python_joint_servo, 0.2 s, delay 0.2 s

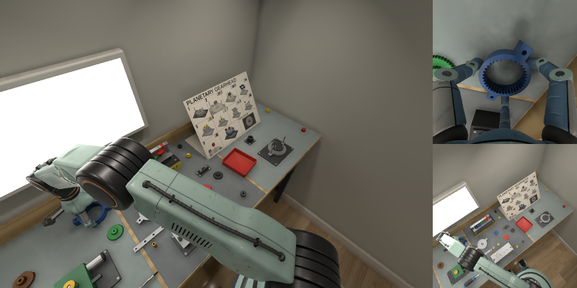R joints -25 58 58 -4 56 39, 576 287 24, 1 1 -100, 98 -20 1, 85, tips 0 -50 147, 44 25 147, -44 26 147. Torso joints 267. Base. Head -43 46. Camera 31 155 715, 50 -48 -72, -69 -73 0
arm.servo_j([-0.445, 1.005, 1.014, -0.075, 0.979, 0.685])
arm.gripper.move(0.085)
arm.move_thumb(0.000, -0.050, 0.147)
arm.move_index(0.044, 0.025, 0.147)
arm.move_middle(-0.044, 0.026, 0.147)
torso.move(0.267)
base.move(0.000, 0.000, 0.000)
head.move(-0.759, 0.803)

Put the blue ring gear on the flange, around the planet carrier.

arm.servo_j([-0.445, 0.975, 1.034, -0.072, 0.982, 0.683])
arm.gripper.move(0.068)
arm.move_thumb(0.000, -0.027, 0.142)
arm.move_index(0.012, 0.008, 0.138)
arm.move_middle(-0.014, 0.008, 0.139)
head.move(-0.757, 0.803)
